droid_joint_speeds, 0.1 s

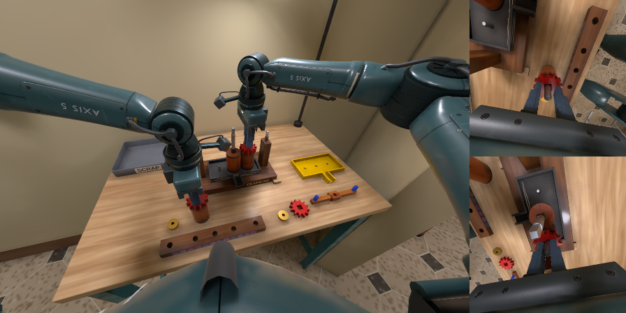R joints 103 21 -97 80 -77 90 -43, 514 -76 139, -1 0 -100, 98 19 0, 11. L joints 120 28 -114 121 -71 69 5, 347 77 104, 0 0 -100, -98 -19 0, 25. Torso joints 264. Base. Head -4 42. Camera 113 -6 439, 74 -5 -67, -7 -100 0

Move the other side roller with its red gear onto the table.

[0.12, -0.01, 0.07, -0.05, 0.08, 0.14, -0.02, 0.94, 0.00, 0.00, 0.00, 0.01, 0.00, 0.00, 0.01, 0.77, 0.001, 0.000, 0.000, 0.00, 0.00, 0.00]
